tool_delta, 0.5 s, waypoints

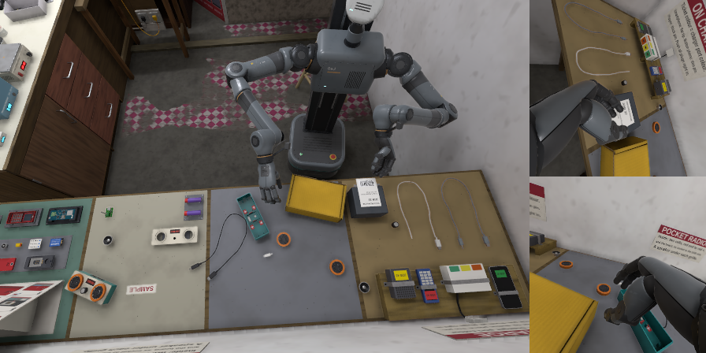R 24 947 301, 33 88 -33, -21 -28 -94, 51, tips 17 13 123, 27 81 125, 6 81 124, -16 81 121. L 419 930 383, -54 29 -79, -74 -62 27, 26, tips 17 -25 124, 25 -68 125, 6 -68 125, -14 -68 121. Base. Camera 1097, -3 93 37, 100 3 0

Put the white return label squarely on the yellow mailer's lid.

R500500500500500500501t500500500i500500500m500500500r500501500 L460499478499528438499t500500500i500500500m500500500r500499500 B500500500
